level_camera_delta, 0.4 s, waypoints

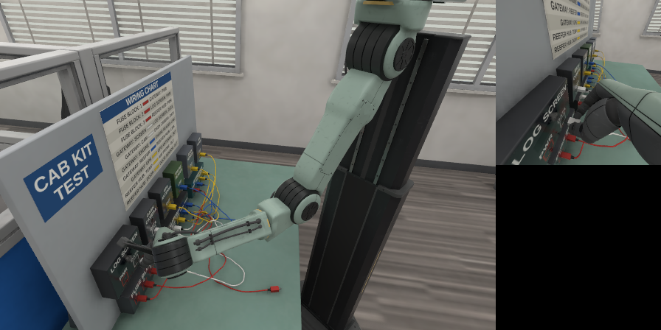R -260 638 499, -55 84 5, 15 4 99, 2, tips 21 41 149, 21 70 150, 8 54 75, -13 52 66. Base. Camera 816, 2 53 85, 100 -4 0

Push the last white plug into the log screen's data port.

R491501502500500500498t502519494i503481493m500500500r500500500
